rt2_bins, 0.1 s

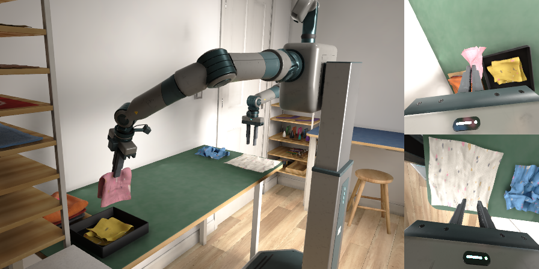R 426 -223 888, 0 1 -100, 100 2 0, 34. L 465 770 967, 40 -7 -92, -90 17 -40, 4. Base. Camera -464 1469 1396, 58 -78 -24, -80 -61 2

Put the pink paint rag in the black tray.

0 128 128 128 128 128 128 188 128 128 128 128 128 128 255 128 128 128
